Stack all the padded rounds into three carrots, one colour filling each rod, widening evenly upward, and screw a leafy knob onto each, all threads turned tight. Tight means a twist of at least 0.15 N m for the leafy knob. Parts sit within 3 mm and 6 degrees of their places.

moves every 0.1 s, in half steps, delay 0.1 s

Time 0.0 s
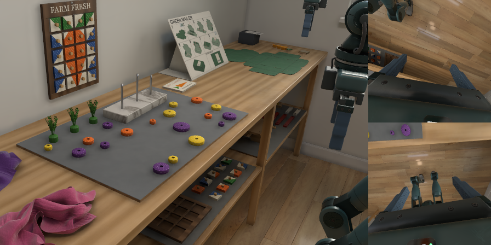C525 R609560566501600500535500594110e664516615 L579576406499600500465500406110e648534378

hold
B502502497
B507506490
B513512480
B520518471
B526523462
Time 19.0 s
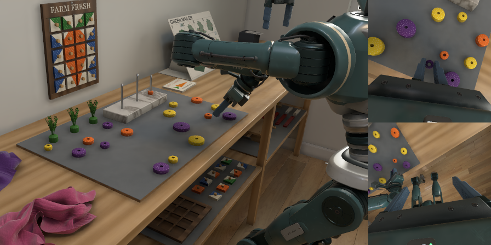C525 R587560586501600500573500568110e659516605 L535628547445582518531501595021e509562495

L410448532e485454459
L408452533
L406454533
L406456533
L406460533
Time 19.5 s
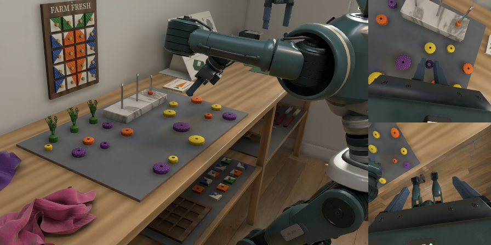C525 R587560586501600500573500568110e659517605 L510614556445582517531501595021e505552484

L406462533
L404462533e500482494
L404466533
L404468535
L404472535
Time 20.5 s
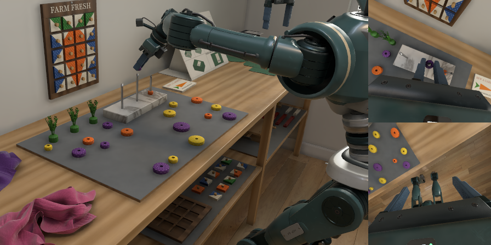C525 R587560586501600500573500568110e659516605 L464600571445582517531501595021e506549488

hold
hold
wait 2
L500510500
L502518500
L502520502
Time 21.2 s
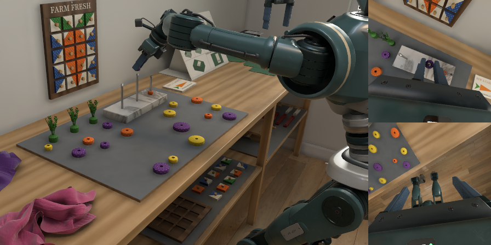C525 R587560586501600500573500568110e659516605 L464601571445582517531501595021e506549488

L500518502
L500524500
L500536500
L500548500
L500558500
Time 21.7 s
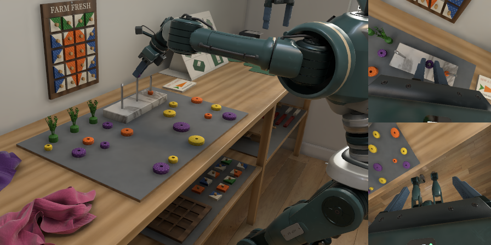C525 R587560586501600500573500568110e659516605 L464608571445582517531501595021e506553489

L500564500
L500562498e503524508
L500562498e505520508
L500560500e505528512
L500544502e505522510
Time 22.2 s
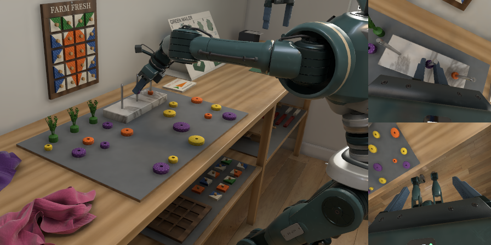C525 R587560586501600500573500568110e659516605 L464624571445582517531501595021e507559491

L500524500
L500506500
hold
hold
hold
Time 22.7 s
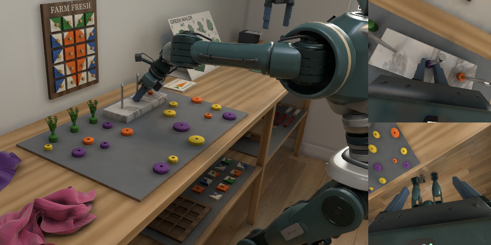C525 R587560586501600500573500568110e659516605 L464630571445582517531501595021e508562492

L500502498500500500513
hold
hold
hold
L500484500
L500456500
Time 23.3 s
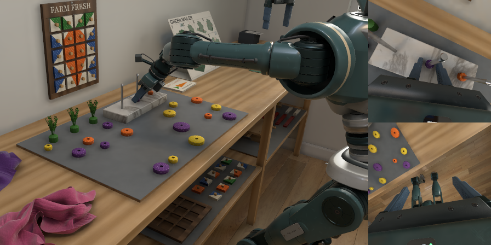C525 R587560586501600500573500568110e659516605 L464631571445582517531501595034e508563492

L500426502
L500402502
L495394490500500500503
L486396473
L474418448
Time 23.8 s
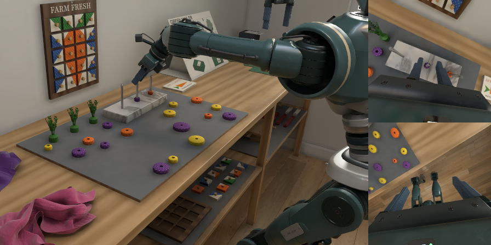C525 R587560586501600500573500568110e659516605 L464611571445582517531501595034e506553488

L460450423
L451482405
L449502399e488498409
L449514401e494502412
L449524401
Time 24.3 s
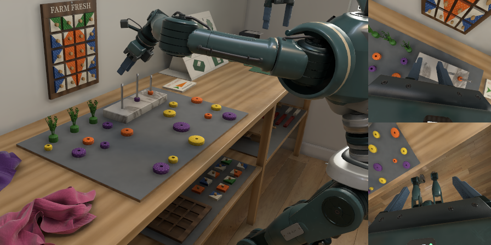C525 R587560586501600500573500568110e659516605 L454599550445582517531501595037e502548468

L451530403
L451534405
L451538407
L451540407
L449542405
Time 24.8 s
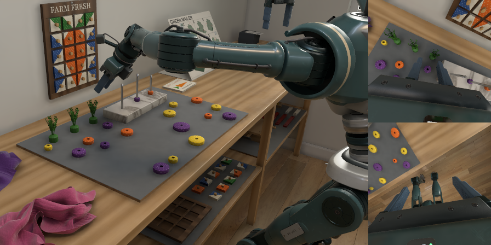C525 R587560586501600500573500568110e659516605 L441607524445582517531501595037e503553447

L449544407
L452546411e513512463
L452548411e508508469
L450552413
L448556415
